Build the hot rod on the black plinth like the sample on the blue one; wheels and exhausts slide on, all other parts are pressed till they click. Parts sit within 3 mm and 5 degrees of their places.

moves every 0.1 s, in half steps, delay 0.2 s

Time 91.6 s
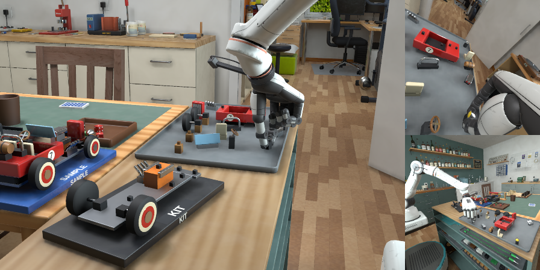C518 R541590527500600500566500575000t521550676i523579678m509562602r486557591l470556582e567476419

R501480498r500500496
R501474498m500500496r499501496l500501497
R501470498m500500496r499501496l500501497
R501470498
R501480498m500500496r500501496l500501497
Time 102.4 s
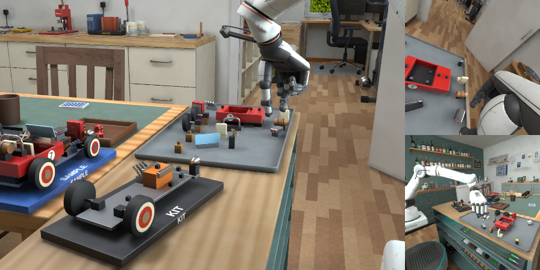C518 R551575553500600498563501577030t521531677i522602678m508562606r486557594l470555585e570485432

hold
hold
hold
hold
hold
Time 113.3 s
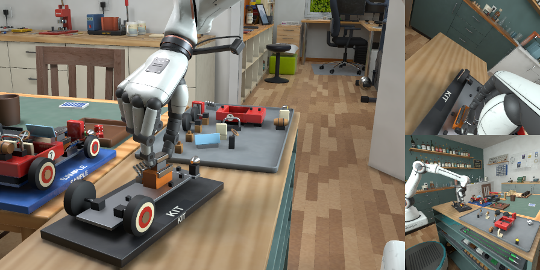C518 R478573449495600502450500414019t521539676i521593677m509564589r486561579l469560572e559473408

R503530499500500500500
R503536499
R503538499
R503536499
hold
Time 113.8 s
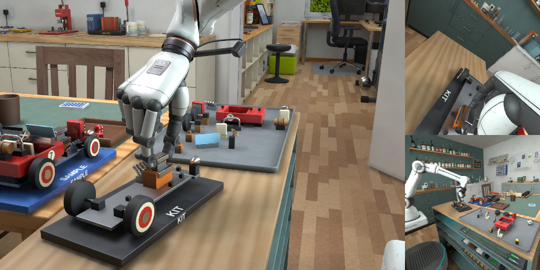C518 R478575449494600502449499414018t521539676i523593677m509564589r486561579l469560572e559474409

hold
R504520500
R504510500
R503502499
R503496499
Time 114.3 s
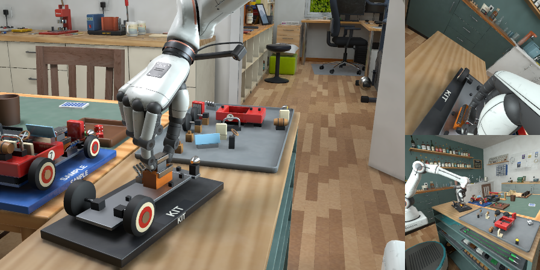C518 R478575449494600501449498414018t521538676i523592677m509564589r486561579l469560572e559474409

R503492499
R503492499
R503492499
hold
hold
Rt502519495i502482495
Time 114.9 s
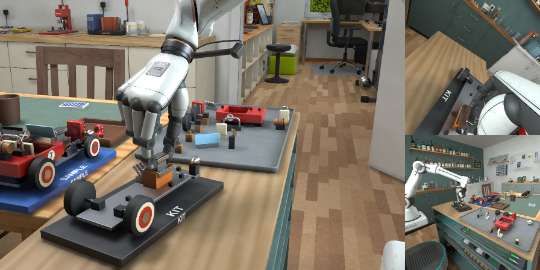C518 R478575449495600502449499414019t521538676i523593677m509564589r486561579l469560572e559474408

Rt500499500i500499500
Ri500501500
Rt500499500i500501500
Rt500499500i500501500
Rt500498500i500501500
Rt501492500i500508500m500498506r500498505l501497503
Rt501493500i499509500m500497510l500498504
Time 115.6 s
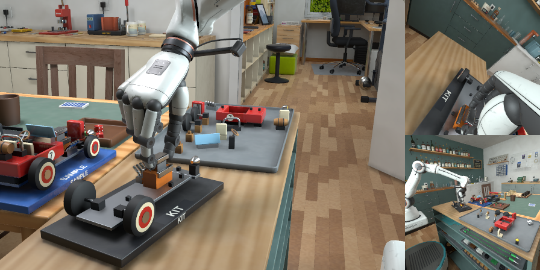C518 R478574449495600502449499414023t520536676i523596678m509564589r486561579l469560572e559473408

Rt501496500i499506500m500497511r500497509l501497508
Ri499500500m500500509r500499506l500499505
Rm500501506r499500505
Ri499499500m499501504r500500503l501500502
R503490499r500500503l501500502
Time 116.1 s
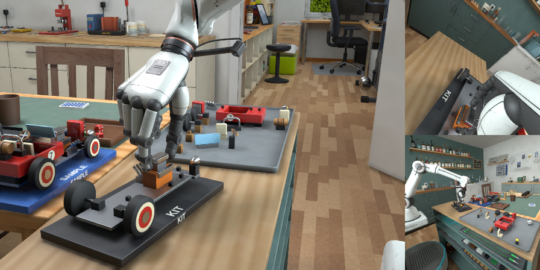C518 R478574449495600502449500414032t521529676i522603678m509561602r486558589l469556580e559474408

R503478499r500500503l501500502
R503466499m500500501r500499502l500500503
R503458499r500499502
R499462502500504500500
R495474507500510500500
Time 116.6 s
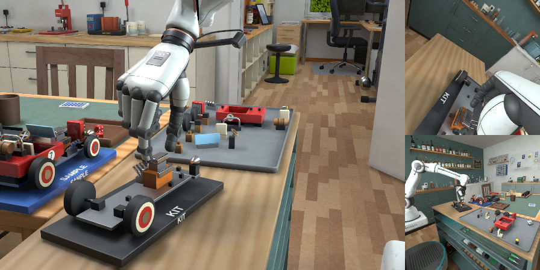C518 R478568449495600502449500414032t521530676i521603678m509562605r486557593l469556584e561472407

R492488514498520499500
R486492524500532500500
R481496536501542498500
R477498542501550498500
R473504545500554500500
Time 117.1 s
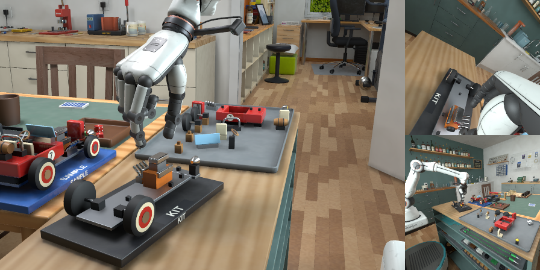C518 R475564454497600503434500425032t521530676i521603678m509562605r486557594l469556584e562471406

R473506545501556503500
R474508548502558501500
R474506548502558501500
R473508545501556503500
R473508545501556503500
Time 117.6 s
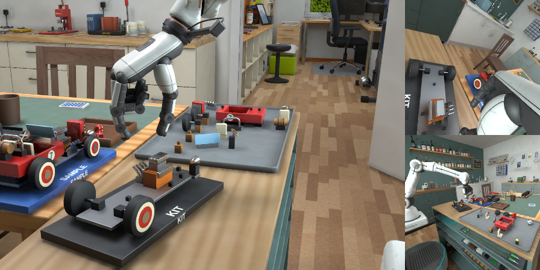C518 R467566468501600501404501474032t521530676i521603678m509562605r486557594l469556584e563471406

R472510547502558501500
R473510545504556501500
R476510544504554501500
R476508544502554501500
R477510540502550501500
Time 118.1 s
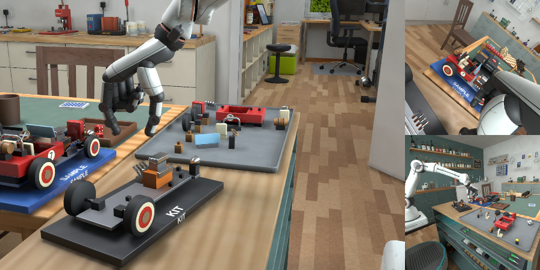C518 R460569480501600500403502526032t521530676i521603678m509562605r486557594l469556584e560472406

R480510533504540501500
R484510524504530501500
R491510516504520501500
R496510509504510500500
R499504502
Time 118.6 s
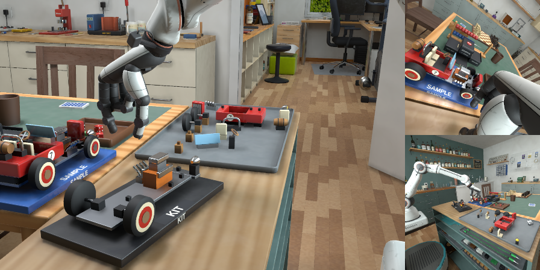C518 R455572489501600499418501557032t521530676i521603678m509562605r486557594l469556584e556475407

hold
hold
hold
hold
B500497500
B500490500
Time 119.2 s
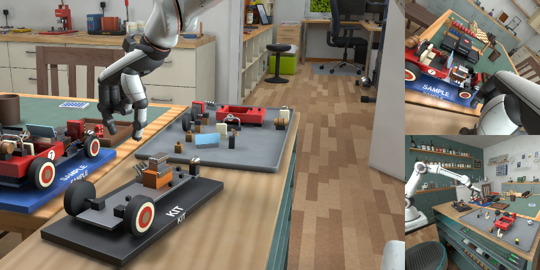C518 R454573489501600500419501558032t521530676i521603678m509562605r486557594l469556584e555475407

B499482500
B499475500
B499469500
B498462500
B498456500
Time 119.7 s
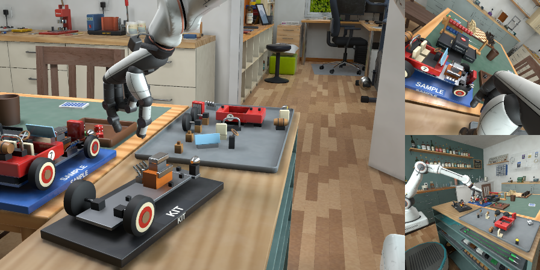C518 R457573497501600500419501558032t521530676i521603678m509562605r486557594l469556584e559475417

B498450500
B498445500
B497440499
B497437499
B497434500
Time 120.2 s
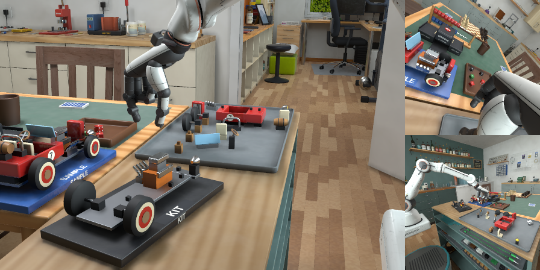C518 R466573522501600500419501558032t521530676i521603678m509562605r486557594l469556584e569475443

B497431500
B497430500
B497429500
B497428500
B497430499
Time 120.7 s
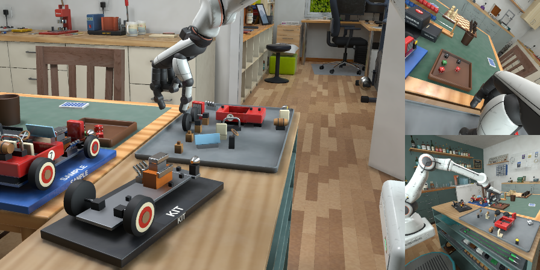C518 R478573554501600500419501558032t521530676i521603678m509562605r486557594l469556584e579475471

B497432499
B498433500
B498436500
B498440500
B497445500
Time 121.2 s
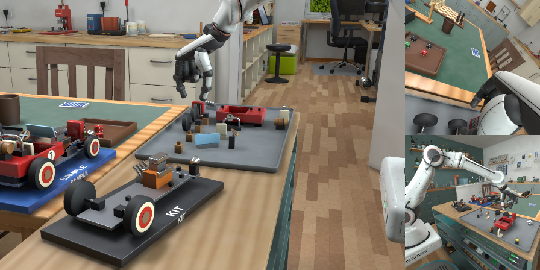C518 R493573593501600500419501558032t521530676i521603678m509562605r486557594l469556584e595475514

B497450500
B498455499
B499461500
B499468500
B499474500
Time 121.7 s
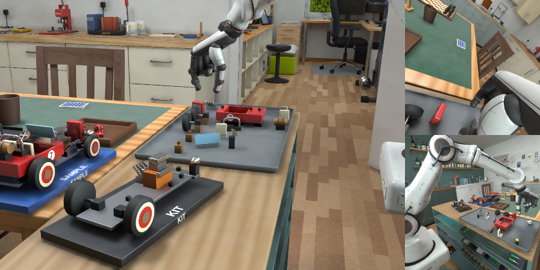C518 R503573620501600500419501558032t521530676i521603678m509562605r486557594l469556584e604475539

B499481500
B499489500
hold
hold
R501500498
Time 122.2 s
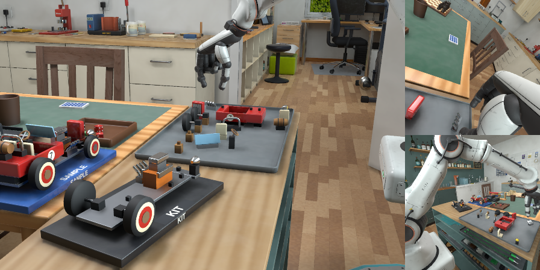C518 R507573630501600500419501558032t521530676i521603678m509562605r486557594l469556584e607475547

R499510497
R496520494
R494526493499500502500
R497526497
R501528498
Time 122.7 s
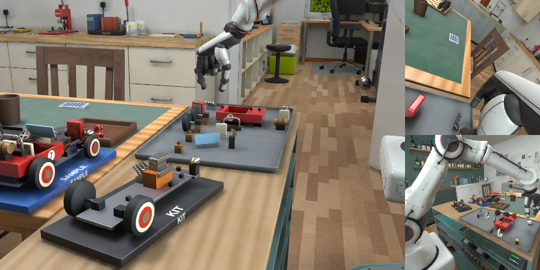C518 R506576629501600500419501558032t521530676i521603678m509562605r486557594l469556584e607475548

R501530498
R501530498
R503530499
R503526499
R502520501
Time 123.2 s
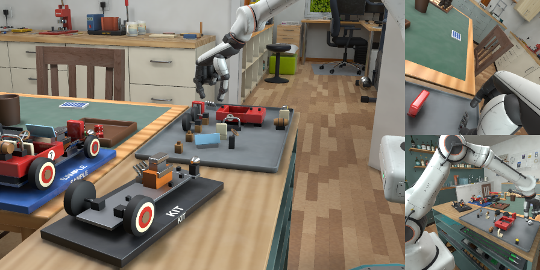C518 R505584629500600500419500558032t521530676i521603678m509562605r486557594l469556584e604477549

R501512498
R501506498
R501502498
hold
hold
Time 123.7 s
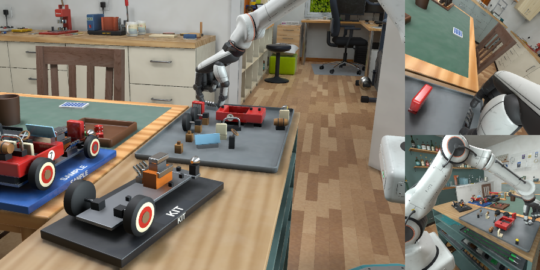C518 R505589629500600500419500558032t521530676i521603678m509562605r486557594l469556584e603479551

Rt500502500i500497500
Rt500505500i500495500
hold
Rt500504500i500495500
Rt500503500i500495500
Rt500503500i500495500
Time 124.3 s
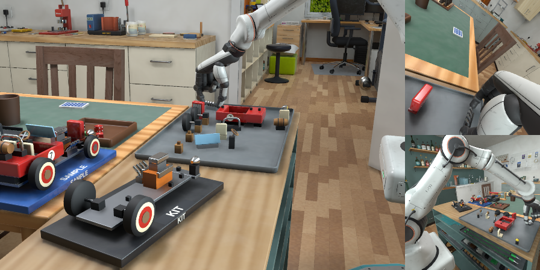C518 R505589629500600500419500558025t522534676i522599678m509562605r486557594l469556584e603479551

Rt500503500i500495500
Rt500504500i500495500
Rt500504500i500495500
Rt499500500i499499500
Rt500504499i500494498m500500499r500500499l501500499
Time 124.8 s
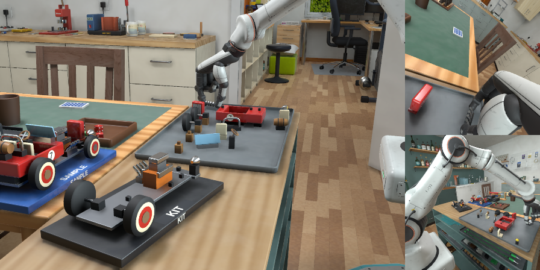C518 R505589629500600500419500558018t522538677i522593679m509562605r486557594l469556584e603479551

Rt500510498i501489497m500499495r500500496l501501496
Rt501514497i502487496
R503492499m500500495r500500496l501501496
R503488499t501515497i501487497m500500495r500500496l501501497
R502480501i501487497r500500496l501501497
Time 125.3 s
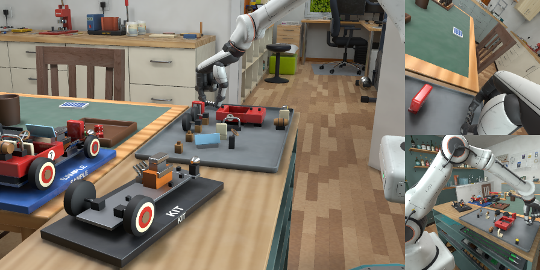C518 R505589629500600500419500558016t521539677i522591678m509561601r486557590l470557581e603479551

R500474500m500500496r500501496l500501497
R501468498m500500496r500501496l500500497
R501470498m500500496r500501496l500500497
R503480499m500500496r499501496l500501497
R503492499
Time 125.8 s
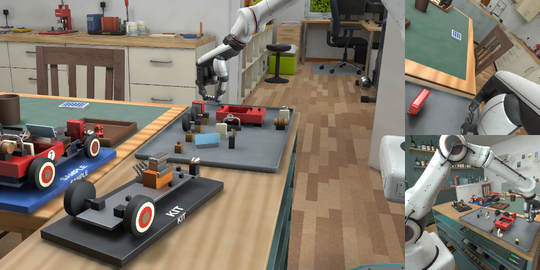C518 R505582629500600500419500558016t522539677i521591678m509562594r486558583l470558575e605477549

Ri502486496m500501497r499502498l500501498
R500498500
Rm500502498r500502498
hold
hold
R502496501
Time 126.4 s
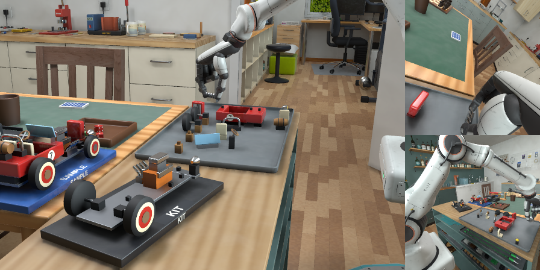C518 R505582629500600500419500558017t522539677i521591678m509564589r486560579l469559572e605477549

hold
hold
hold
R499486487500498500500
R497470471500492500500
R495460444500486500500
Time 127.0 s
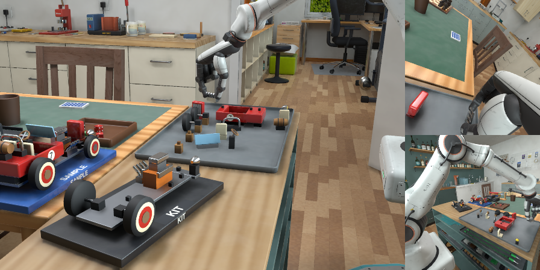C518 R505581629500600500419500558017t522539677i521591678m509564589r486560579l469559572e605477549

R493460420500480500500
R491460399500474500500
R490464390498472499500
R491474384498470499500
R491482384498468499500
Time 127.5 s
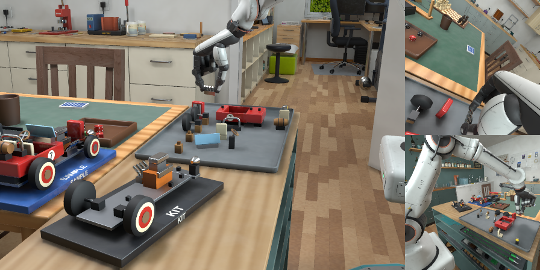C518 R503571606500600501409500541017t522539677i521591678m509564589r486561579l469559572e611469538

R489486383498468499500
R489486383496470499500
R489488383496470499500
R490488386496470499500
R491488384496468499500
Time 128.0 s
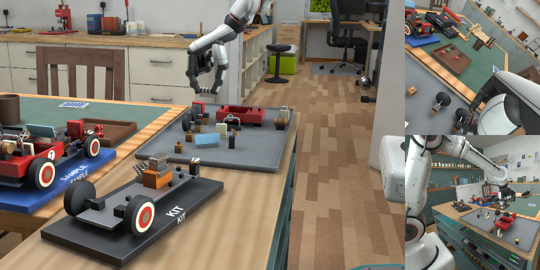C518 R499567575501600501401501513017t522539677i521591678m509564589r486561579l469559572e617465528

R491486384498468499500
R491490384498470499500
R489490383497470501500
R488490385496470500500
R489490383496470499500
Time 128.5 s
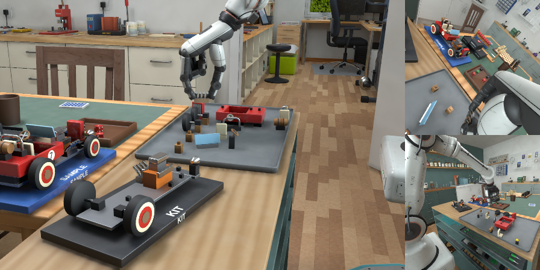C518 R496564543501600502401501484017t522539677i521591678m509564589r486561579l469559572e619463521

R489490382498470499500
R491492384498468499500
R491492384496468499500
R490494386496470500500
R488492385497470501500
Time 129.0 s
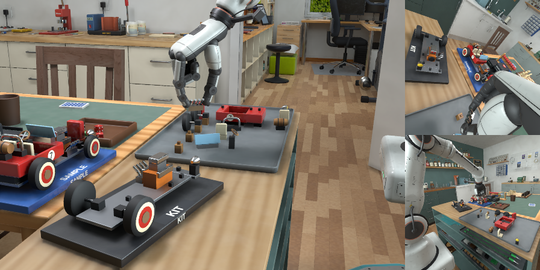C518 R493562515502600503409503459017t522539677i521591678m509564589r486561579l469559572e617463517

R490494386498470499500
R491494384498470499500
R489494383497470501500
R488494385497470501500
R490496386496470500500
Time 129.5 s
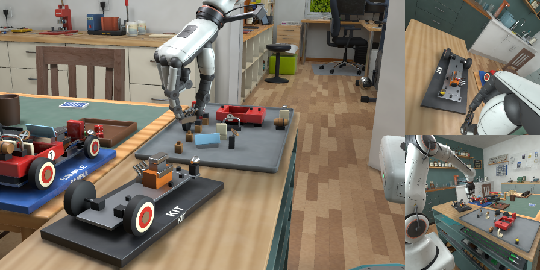C518 R489560480501600504426504433017t522539677i521591678m509564589r486561579l469559572e609466510

R492498387496470500500t500514496
R492502391498472499500
R492508408498476499500
R493514431497482501500
R497520454497488501500
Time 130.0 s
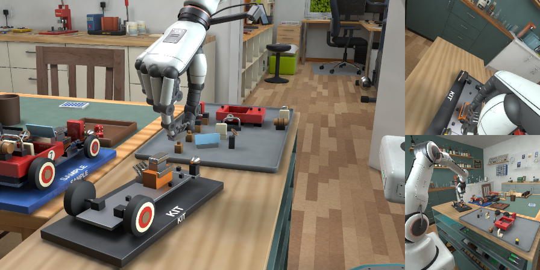C518 R486561451502600504447504415017t521539676i521591678m509564589r486561579l469559572e597473502

R499524471497492501500
R498528488
R501532498
R503524503
R503514503
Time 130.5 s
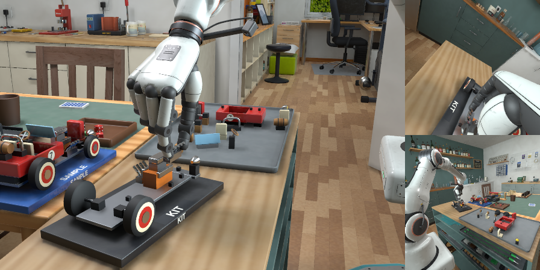C518 R485569443501600504453504412017t521539676i521591678m509564589r486561579l469559572e593477499

R502506501
hold
hold
hold
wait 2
R503498503
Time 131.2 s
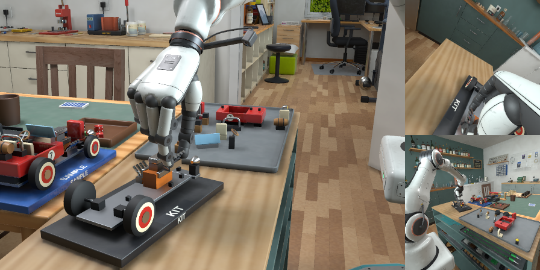C518 R485571443501600503452503412017t521539676i521591678m509564589r486561579l469559572e592477498

hold
R503496503
hold
hold
R498502499499502502500
R494508500499504502500
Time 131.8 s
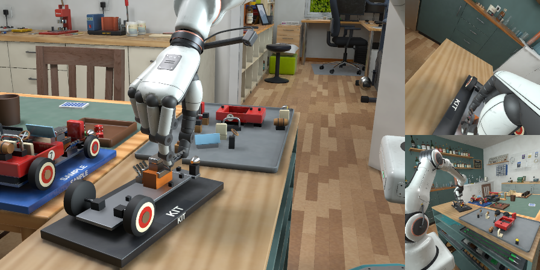C518 R485571444501600503452503412017t521539676i521591678m509564589r486561579l469559572e592477499

R497526501
R502540501
R504534501499500502500
R502516501
R501506503
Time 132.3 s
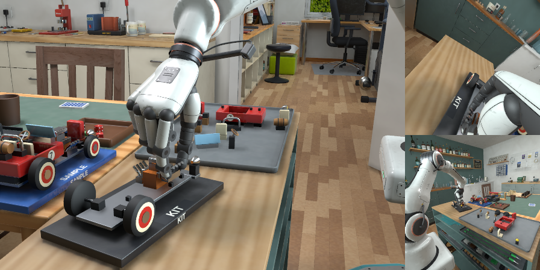C518 R484578443500600503451502413017t521539676i521591678m509564589r486561579l469559572e591478498

R502508501
R502508501
R502504501
hold
hold
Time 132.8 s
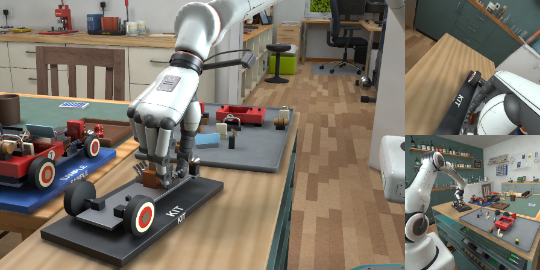C518 R484580444500600503451502413017t521539676i521591678m509564589r486561579l469559572e590479498

Rt501511498i502491498
Rt500504499i500497499
Rt500499500i500501500
Rt500499500i500501500
Rt500498500i500502500
Rt500498500i500502500
Rt500495500i500507500m500499502r500499502l500499502
Rt500494500i500507500m500500503r500496504
Rt501497500m500499508r500498508l501497507
